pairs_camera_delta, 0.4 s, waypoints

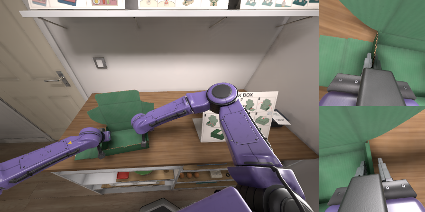R -78 152 676, 2 34 94, 98 -21 6, 37. L -316 190 649, -10 26 96, 98 -13 13, 7. Base. Head -18 43. Camera 610, 0 -73 -68

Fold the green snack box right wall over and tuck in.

R: position x=+6 y=+2 z=+2 rotation rx=+5.0 ry=+4.1 rz=-5.1 grip=-1 | L: position x=+1 y=+7 z=+5 rotation rx=-0.5 ry=+0.3 rz=+0.4 grip=-7 | base forward=+0 left=+0 turn_left=+0.0
